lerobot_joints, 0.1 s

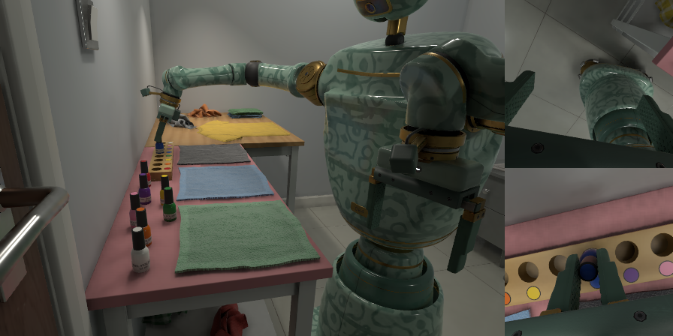R joints 45 94 -35 90 110 -78 41, 483 -616 882, 33 -11 -94, -33 -94 -1, 18. L joints 102 65 -79 137 137 -120 113, 380 250 908, -1 0 -100, 0 -100 0, 110. Torso joints 204. Base. Camera 764 450 1132, -50 -80 -32, -85 53 2
{"right_j1.pos": 45.3, "right_j2.pos": 94.1, "right_j3.pos": -35.1, "right_j4.pos": 90.4, "right_j5.pos": 109.5, "right_j6.pos": -78.0, "right_j7.pos": 40.7, "right_grip.pos": 17, "left_j1.pos": 102.2, "left_j2.pos": 65.3, "left_j3.pos": -78.9, "left_j4.pos": 137.4, "left_j5.pos": 137.1, "left_j6.pos": -119.7, "left_j7.pos": 113.1, "left_grip.pos": 100, "t1.pos": 204.0, "forward.pos": 0.0, "left.pos": 0.0, "turn_left.pos": 0.0}

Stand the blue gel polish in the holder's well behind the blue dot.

{"right_j1.pos": 44.7, "right_j2.pos": 93.8, "right_j3.pos": -35.8, "right_j4.pos": 90.2, "right_j5.pos": 108.7, "right_j6.pos": -76.3, "right_j7.pos": 40.3, "right_grip.pos": 14, "left_j1.pos": 102.2, "left_j2.pos": 65.3, "left_j3.pos": -78.9, "left_j4.pos": 137.4, "left_j5.pos": 137.1, "left_j6.pos": -119.7, "left_j7.pos": 113.1, "left_grip.pos": 100, "t1.pos": 204.0, "forward.pos": 0.1, "left.pos": -0.1, "turn_left.pos": 0.0}
